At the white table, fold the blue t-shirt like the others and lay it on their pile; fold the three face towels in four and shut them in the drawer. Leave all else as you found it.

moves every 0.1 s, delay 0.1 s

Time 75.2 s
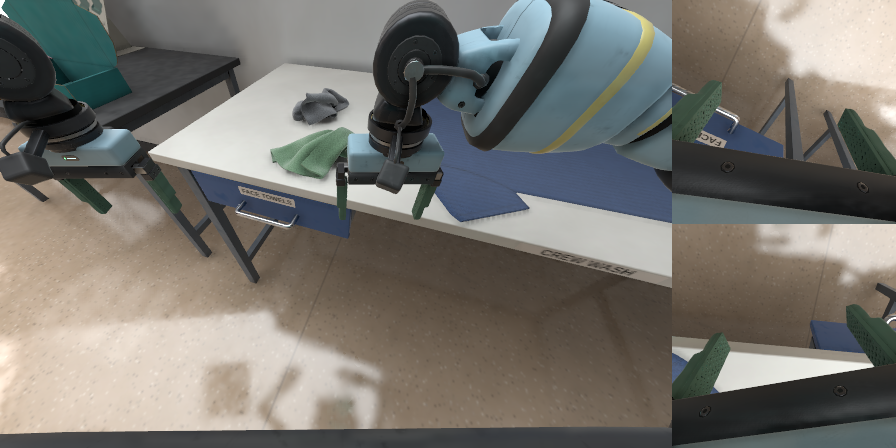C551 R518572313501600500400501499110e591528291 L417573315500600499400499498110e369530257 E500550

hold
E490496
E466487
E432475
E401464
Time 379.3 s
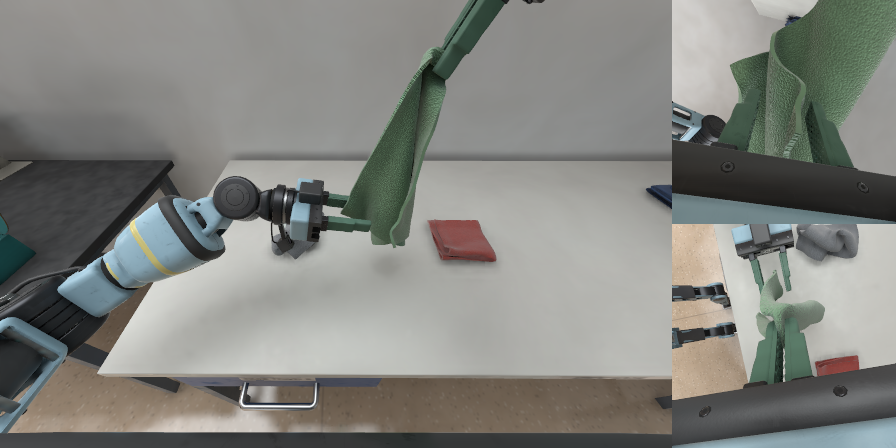C546 R531520331458591500499500600004e601506281 L515573323599517501499500600044e399583280 E500546

hold
L500500499500500500460
L500500500500500500460
L500500500500500500470
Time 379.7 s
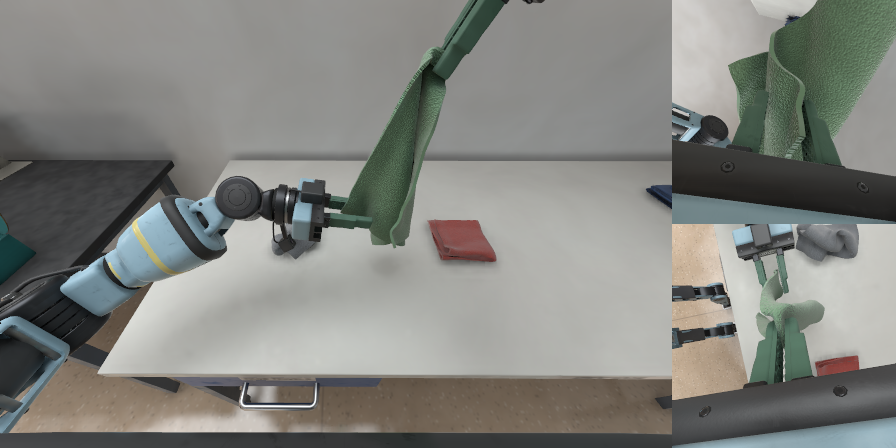C546 R531520331458591500499500600004e601506281 L515573323599517501499500600023e400583280 E500546

hold
hold
hold
hold
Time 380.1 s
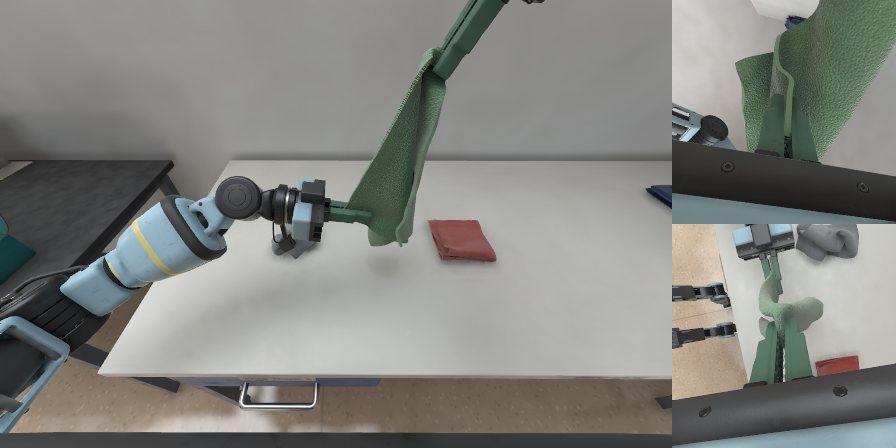C546 R531520331458591500499500600004e601506281 L515573323599517501499500600003e400583280 E500546

hold
hold
hold
hold
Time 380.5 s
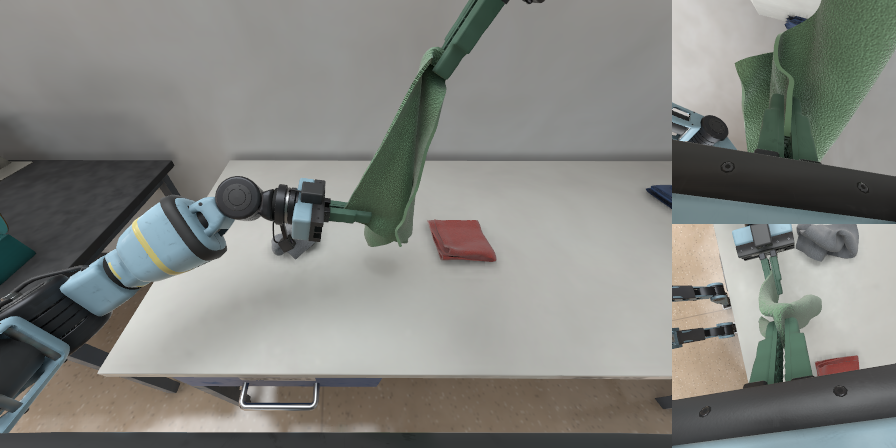C546 R531520331458591500499500600004e601506281 L515573323599517501499500600003e400583280 E500546

hold
R506504503500500499500 L497498503500500506500
R512509505500500498500 L494496507500500512500
R515511506500500497500 L493495509500500514500e495467513
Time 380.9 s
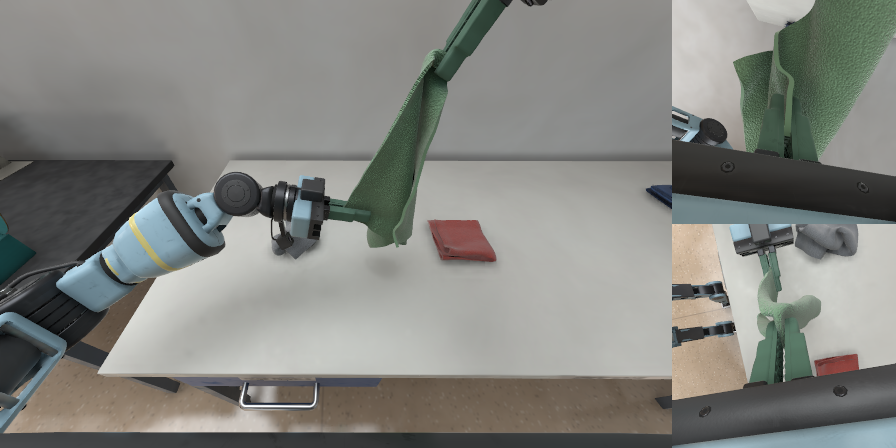C546 R533521332459591500499500600004e601506281 L514573324597522501499500600003e400581281 E500546

R515511506500500497500 L493496508500500514500
R514510506500500497500 L492495508500500514500
R514510506500499497500 L493495507500500514500
R514511506500499497500 L493495507500500514500
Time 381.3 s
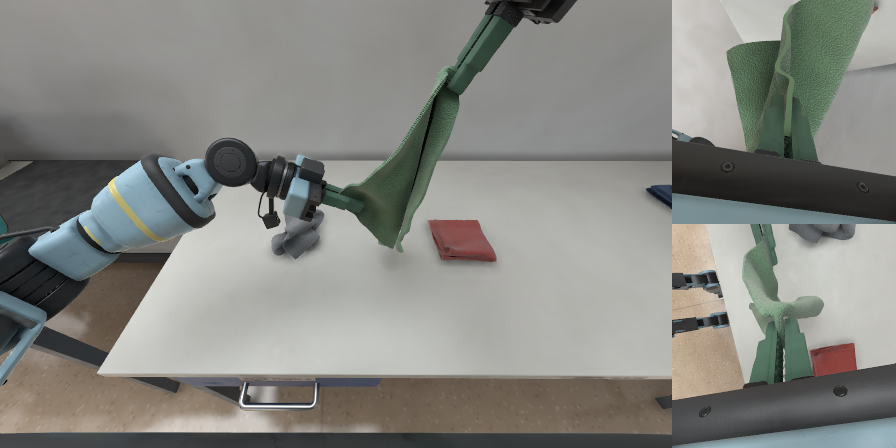C546 R539526334463593500499500600004e603508281 L511571328591542501499500600003e399568286 E500546

R515511506500500497500 L492495508500500514500
R515510506 L492495508500500513500
R514510506501500498500 L492495508500500513500
R514511506501500497500 L492495507500500514500
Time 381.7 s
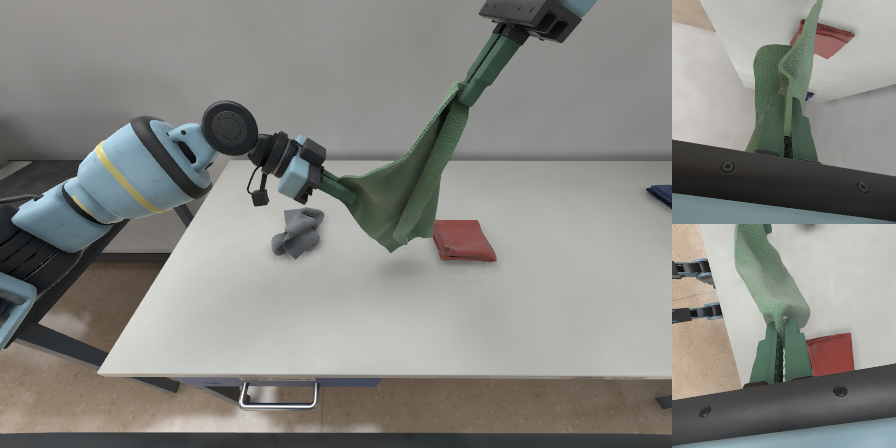C546 R546530337466594499499500600004e605511281 L508569331581559501499500600003e401558290 E500546

R514511506500500497500 L492495507500500514500
R512514506500500497500 L493494509500500514500
R510517506500500496500 L494494509500500514500
R509518506501499496500 L494492509500500514500e516473506
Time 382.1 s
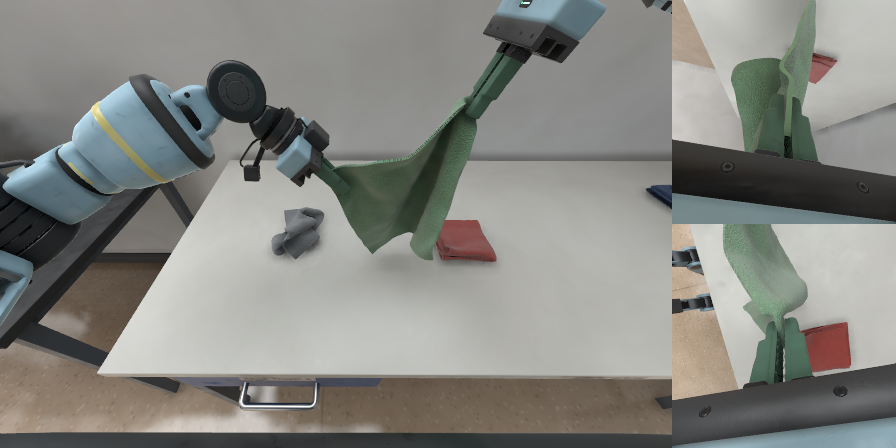C546 R551536339471596500500500600004e607513280 L504567335567574501499500600003e405548293 E500546

R508518506501499496500 L494493509500500514500
R508518506500500496500 L494492509500500514500
R508518506500500496500e501504501 L494493510500500514500
R508518506500500496500e501502500 L494492510500500513500
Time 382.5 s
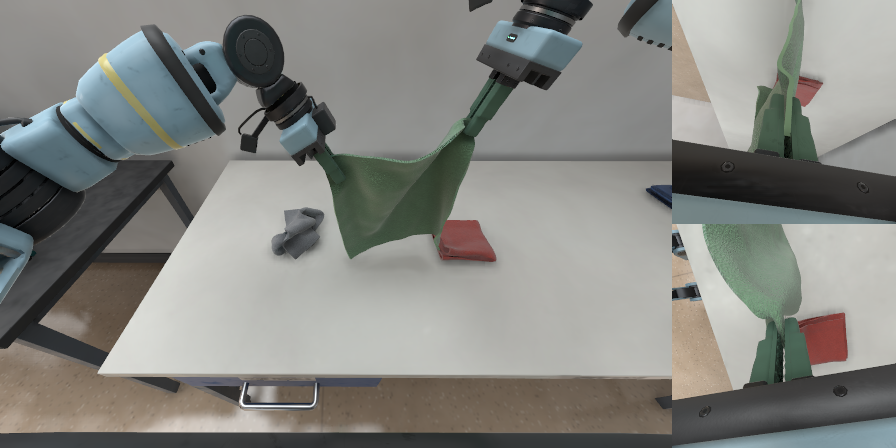C546 R555544342476597500499500600004e608516281 L501563339550587500499500600003e413538295 E500546

R509518506500500496500 L494493509500500513500
R509518506501500496500 L493492509500500514500
R509519506501500496500 L493492510500500514500
R508518506500500496500 L494492510500500514500
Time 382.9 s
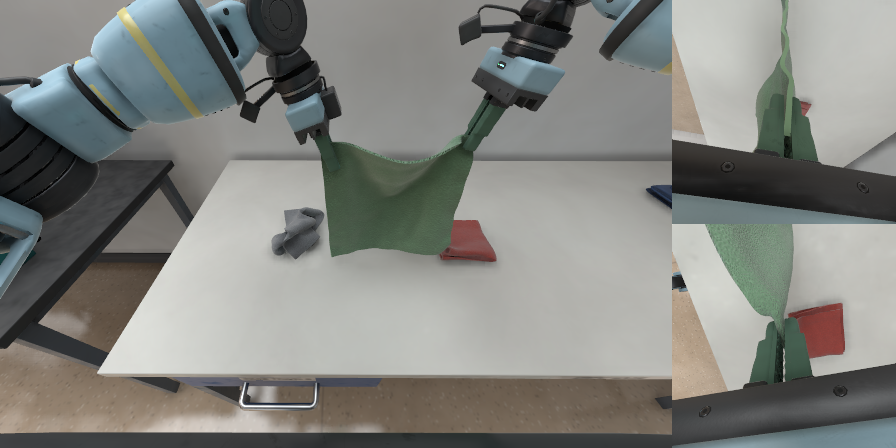C546 R558552344482598500499500600004e608517282 L499560343532595500499500600003e422530296 E500546

R507517506500500496500 L494492509500500513500
R504511503 L496494505501500508500
R502504501 L498498502501500503500
R500499500
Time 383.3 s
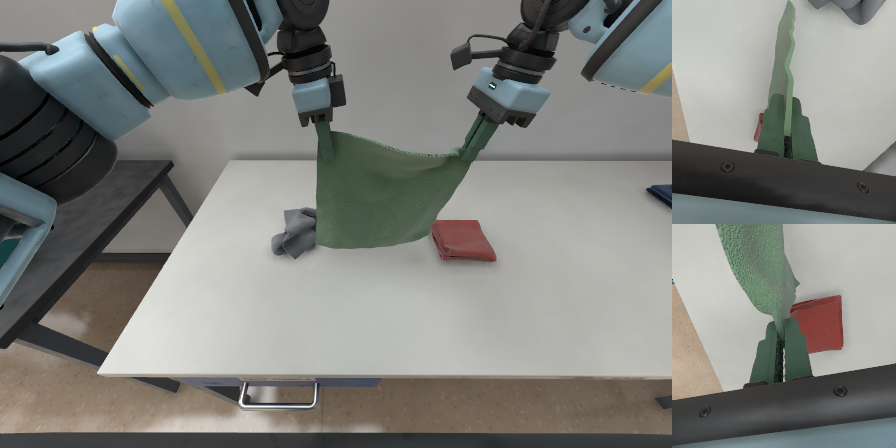C546 R561558346486599500499500600004e608520282 L496557346518598500499500600003e431524296 E500546

hold
hold
hold
hold
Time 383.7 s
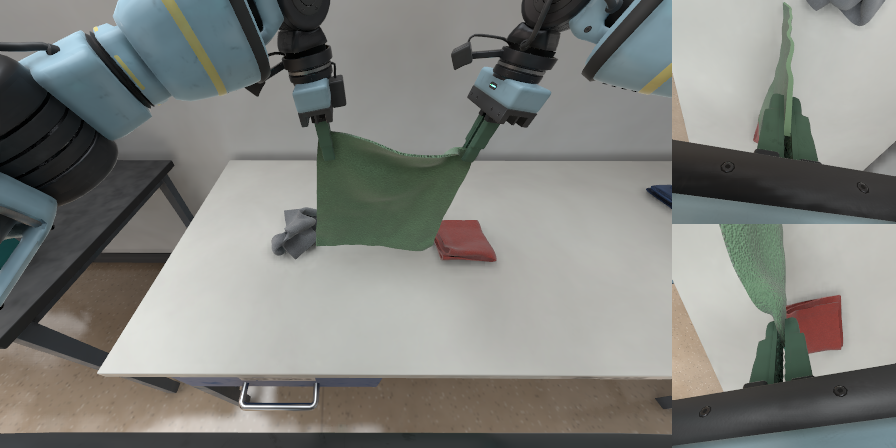C546 R561557346486599500499500600004e609520282 L496557346518598500499500600003e432524296 E500546

hold
hold
R501506498500499499500 L498507498499500502500
R501513496500499498500 L497513496499500504500
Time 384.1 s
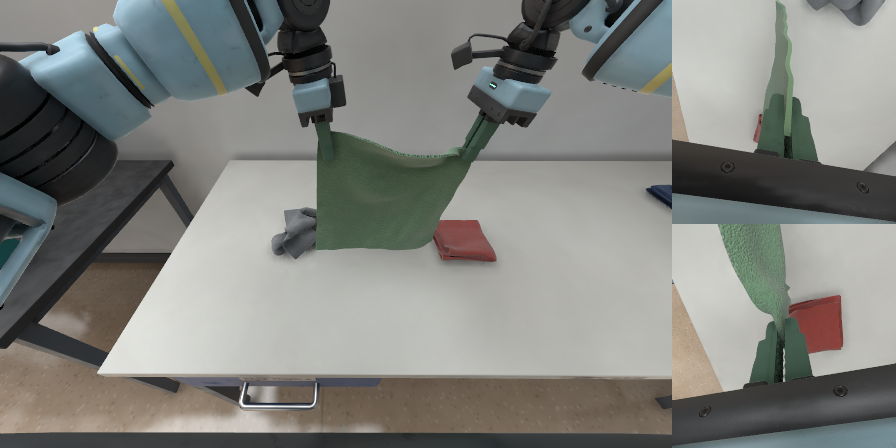C546 R561557346486599500499500600004e609520282 L496557346517598500499500600003e432524296 E500546

R502517496499500498500 L496516495499500505500
R502516495499500498500 L496515495500500505500
R502515492 L498515493499500503500e495502500
R501515490499500499500 L499515490
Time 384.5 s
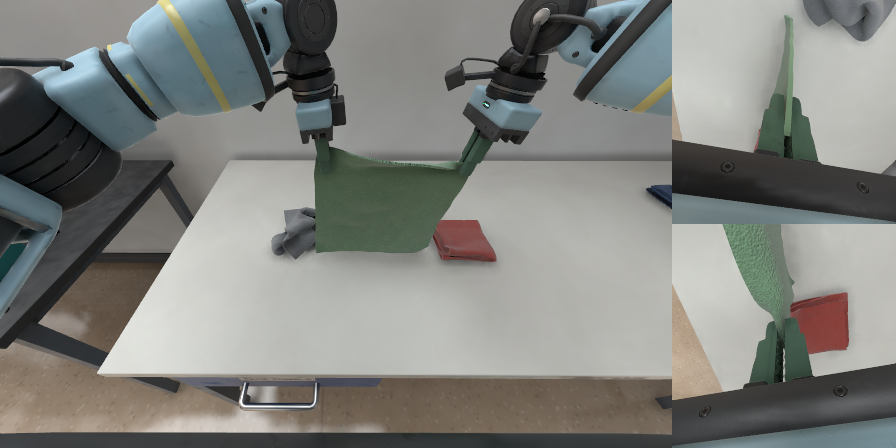C546 R561564344489599499499501600004e610522282 L495564343511599499499501600003e431526297 E500546

R501515489 L499514489
R500514489499500500500 L499515489498501500500
R500514489 L500515489
R501515489498500499500 L500515489498500501500
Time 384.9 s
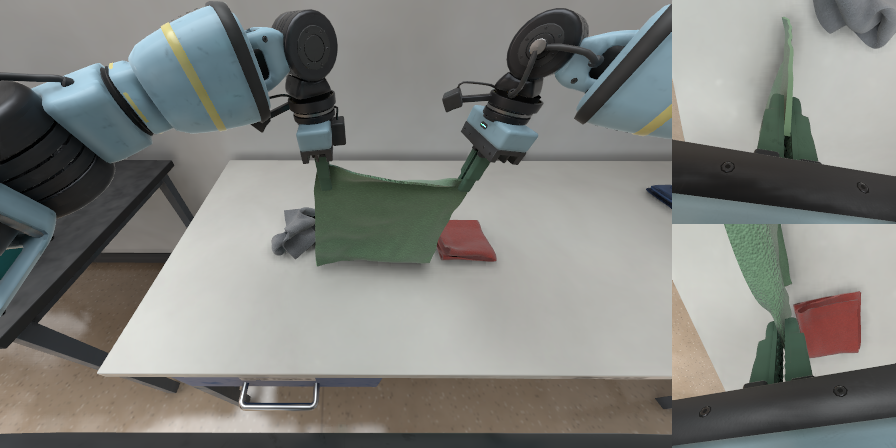C546 R562571339490599498499502600004e615525280 L495571338510599497500503600003e427529297 E500546

R501514487e507503495 L500514487
R500513486e508500493 L500514486
R500513485e509503493 L499513485499500500500
R500514485499499499500 L499513485
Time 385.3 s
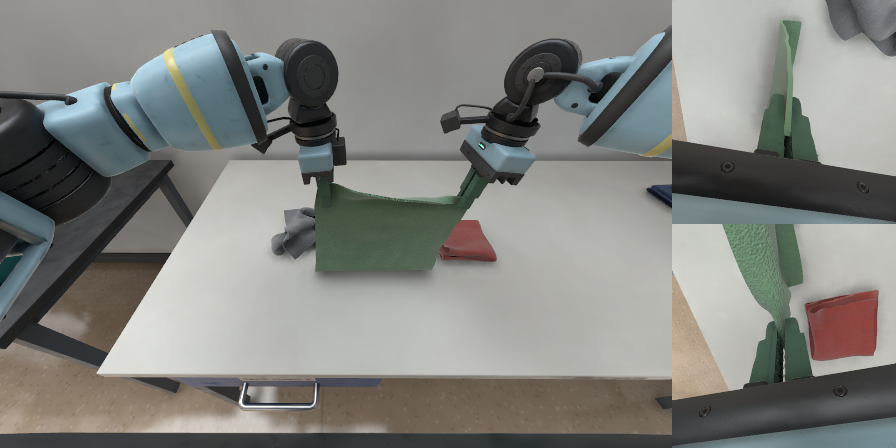C546 R562576334490599496499504600004e617526278 L495577333510599496499504600003e424532297 E500546

R501513485 L500513485499500501500
R500513485 L500514486498500501500
R500513485499500500500 L500513486
R501513486498500499500 L500513485e494503499
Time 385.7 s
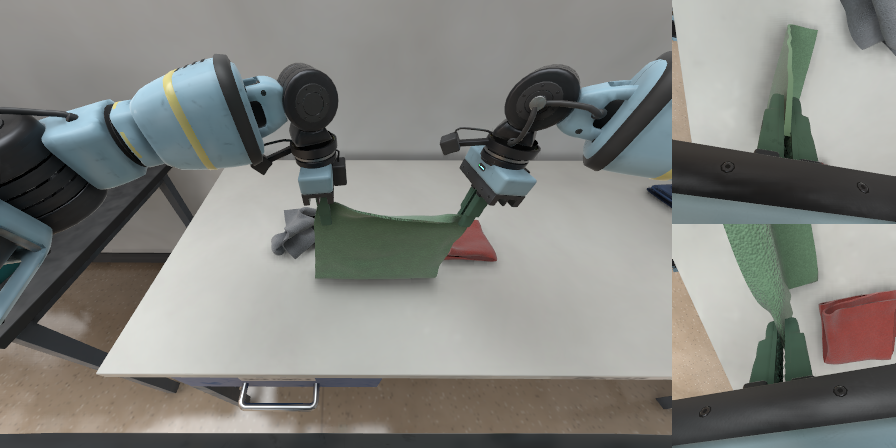C546 R562582327491600495499505600004e621528275 L495582327509599495499505600003e421534297 E500546

R501514486 L500514485499500501500
R500514485 L500513485
R500513484499500500500 L500513484498500501500
R500511484 L500512484
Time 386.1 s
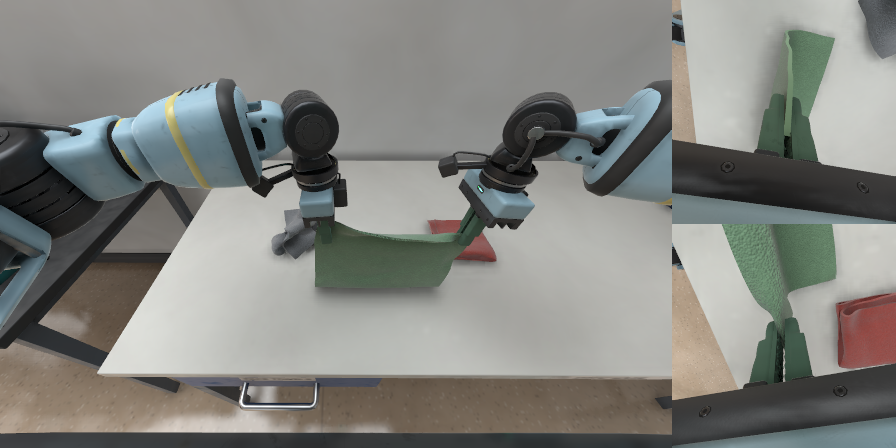C546 R562588321492599494499506600004e623531273 L495588320508599494499506600003e419537297 E500546

R501512483498499500500 L500512483498501500500
R500512483 L500512483
R500512483498500499500 L499512483498500500500
R501512483 L499512483
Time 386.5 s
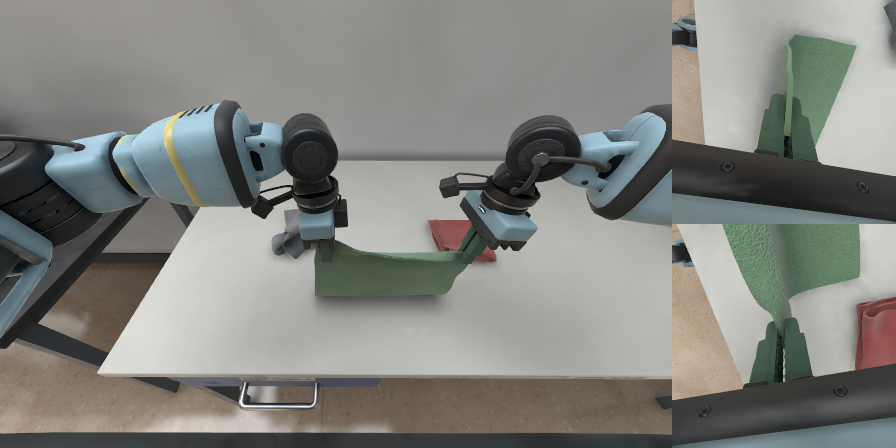C546 R562593314492599492499508600004e626533271 L495593313508599492500508600003e417540297 E500546

R501512483 L500512483498500501500
R500512483499500500500 L500512483
R500512483498500500500 L500512483e499503500
R500512483e503502494 L500512483498500500500e499503500
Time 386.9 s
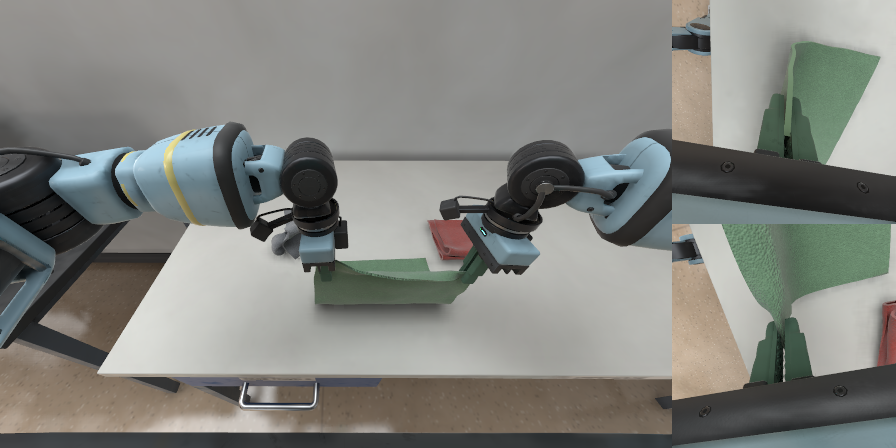C546 R562599306493599490499510600004e629535268 L495599306507599490499510600003e416543296 E500546

R501511483498499500500 L500511483
R500510484 L499511484
R500507490 L499508490
L500502496499500500500
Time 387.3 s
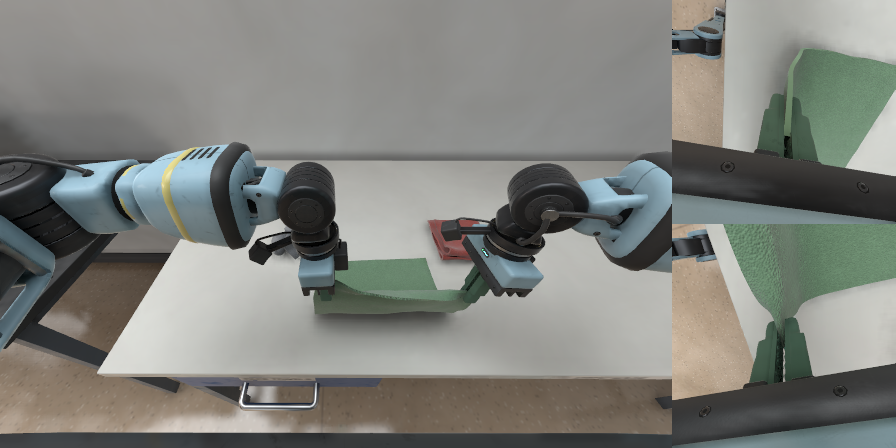C546 R562603299493599488498512599004e631537266 L495603299507599489499511599003e415545296 E500546

hold
hold
hold
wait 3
R499503505497500499500 L499503506496500502500
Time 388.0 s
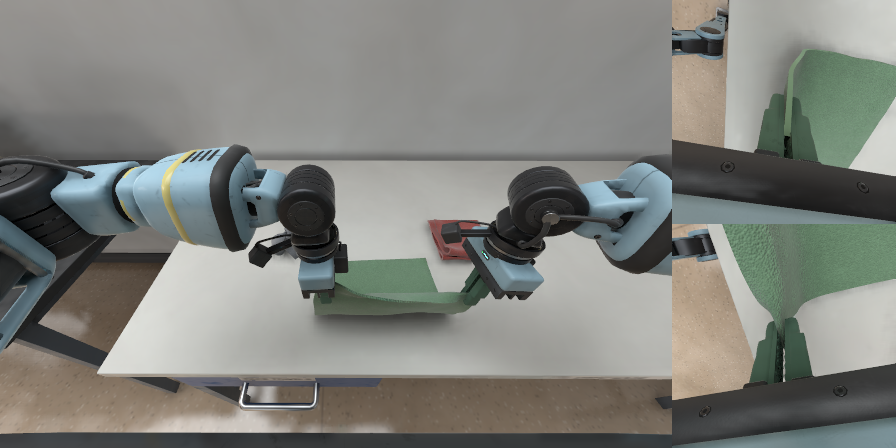C546 R562603299493599488498512599004e631537266 L495603299508599488499512599003e415545296 E500546

R498506511493500498500 L498506511493500503500
R497508515492499498500 L497507513492500503500
R497507515492499498500 L497507513492499502500
R498506513492499498500 L497506512492499502500
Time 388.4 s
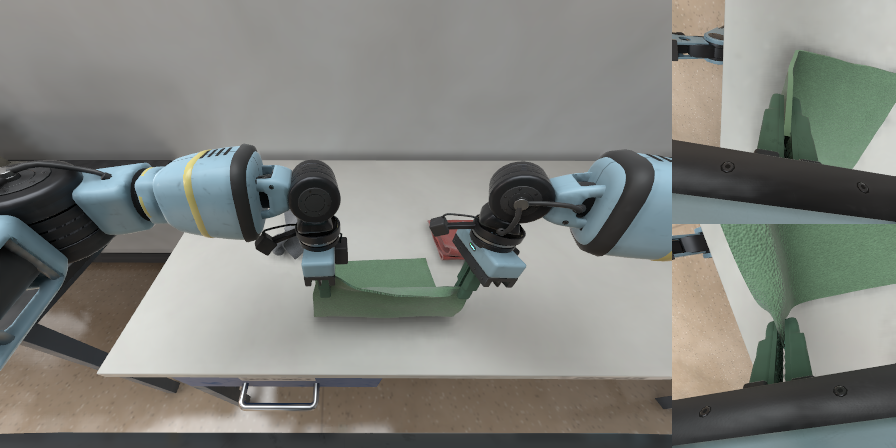C546 R561606304495598480498520598004e627538271 L494606303504598479499521598003e417547297 E500546

R497506513492500498500 L497506512492499503500
R497506514493500498500 L497506512493499503500
R497506514493499498500 L497507512493499502500
R498508513493499498500 L497508512493499501500
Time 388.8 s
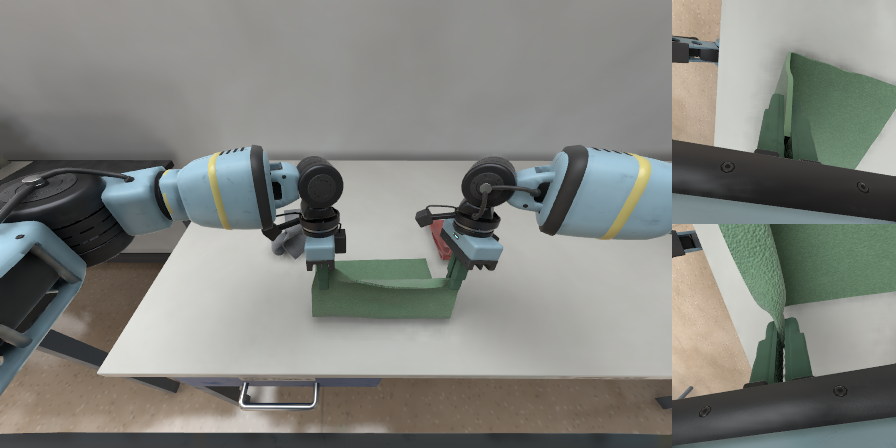C546 R560608310498595469499531595004e620539278 L493608308501595468496532595003e421550297 E500546

R498509513494500499500 L498509511493499500500
R498510512495501500500 L498510511494499500500
R498510512495501500500 L498510511494499500500
R498510512495500500500 L498510511494499500500
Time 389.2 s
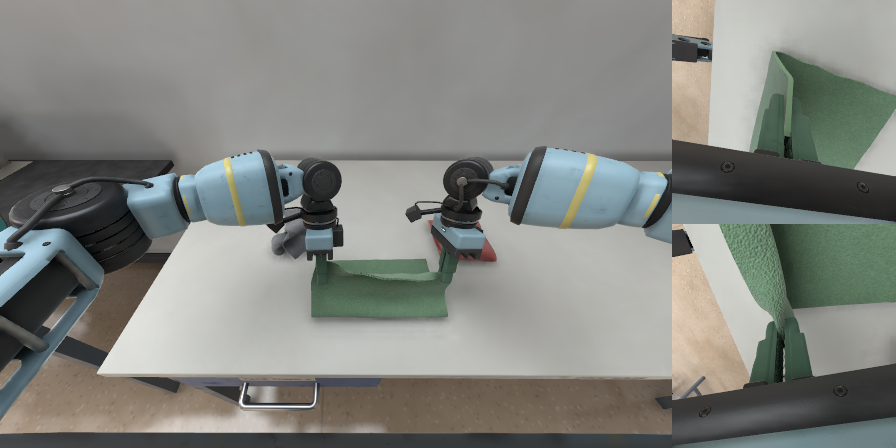C546 R559612315499592460499540592004e613542284 L492612313502591459495541591003e424554298 E500546

R498510512495500500500e484506511 L498511511494499499500
R498510512495500500500e483505511 L498510511494499499500
R498510512495500500500 L497510511494499500500
R498510513495501500500 L497510511494499500500
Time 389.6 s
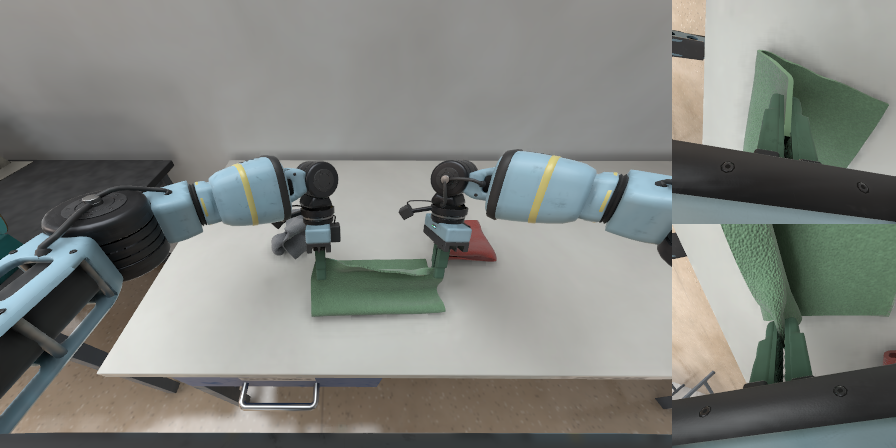C546 R558617320499588453499547588004e607545288 L491617318503587451494549587003e429557298 E500546

R498510512495501500500 L498510510494499499500
R498511510496500499500 L499510509495499499500
R499511509497500499500 L500511508496499500500
R500511508497501500500 L500511508496500500500
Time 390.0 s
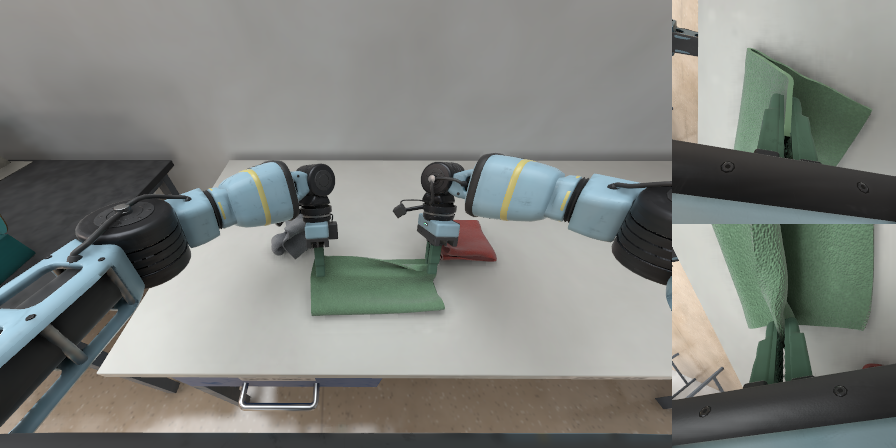C546 R557621325499585448500552585004e599549292 L491621322505583444493556583003e435561298 E500546

R501511508497501500500 L500512508496500500500
R500512507496500499500 L500511507497499500500
R500511507497500499500 L500511507497499500500
R500507504 L499507505
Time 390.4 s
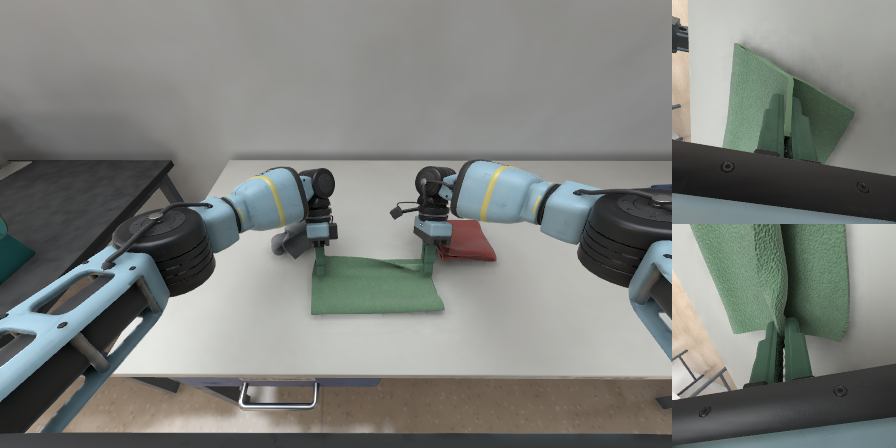C546 R557626328499582443502557582004e592554295 L491626325506580440493560579003e443564297 E500546

R500502501499500500500
R500500500
hold
hold
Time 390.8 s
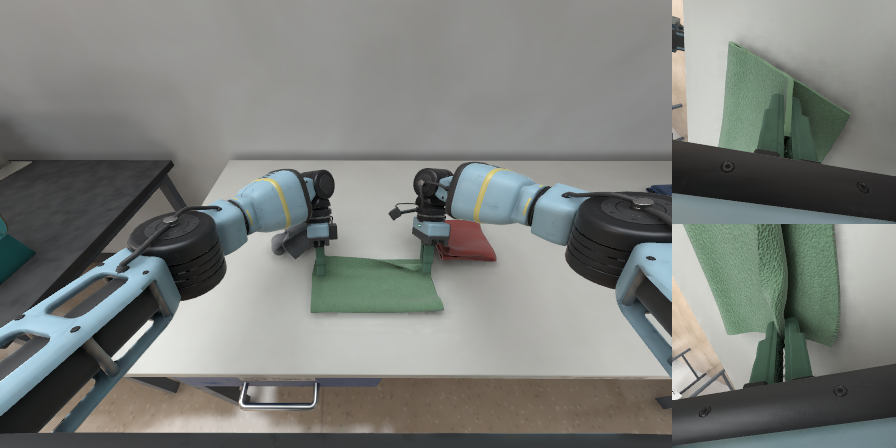C546 R557627329499582443502557582004e590556295 L491627326506579439493561579003e448565296 E500546

hold
hold
R500499500500501500510 L500499499500500500510
R500498500500501500518 L500498500499500500519
L500498500
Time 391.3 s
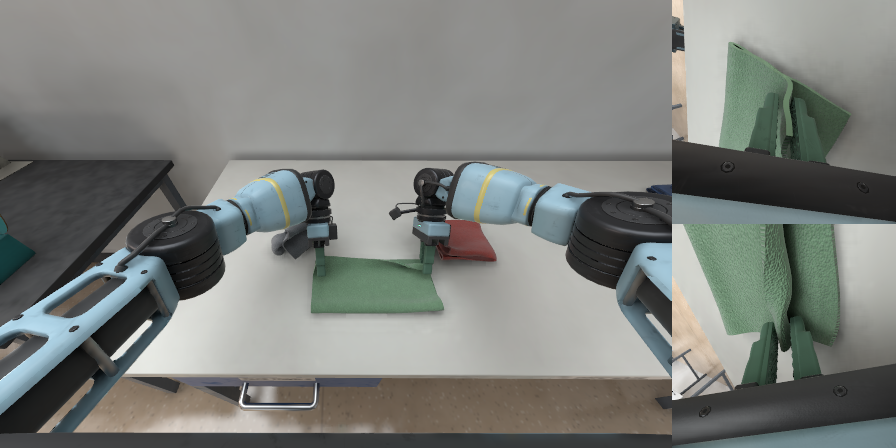C546 R557627329498582443502557582021e590556295 L490627326506579439493561579020e447565296 E500546

R500499500501500500500 L501499500501500500500
R500499502505500500500 L499500502505500501500
R500500504509500500500 L499500504510500501500e480491505
R500501505511500500500 L499501505512500501500
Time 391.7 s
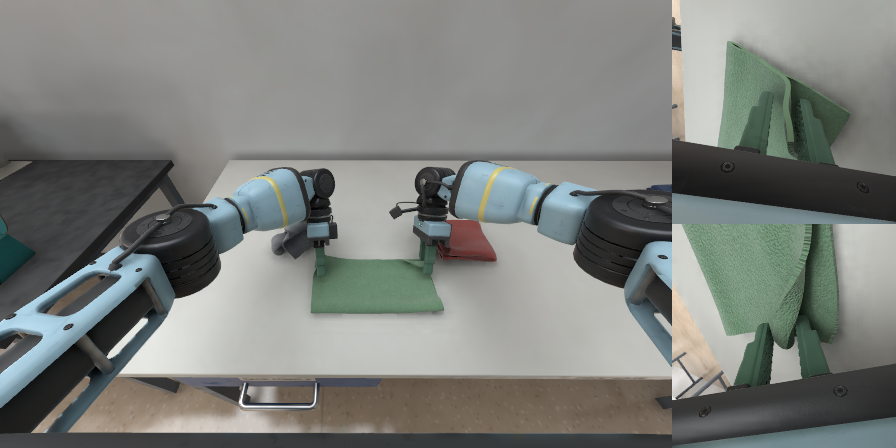C546 R557626330498585447502553585022e592555295 L490626327505582443492558581022e446565297 E500546

R500502505511500499500 L500501505512500501500
R501502505511500499500 L500502505512500501500
R501501505511500500500 L500501505512500501500
R500500505511500500500 L499500506512500501500
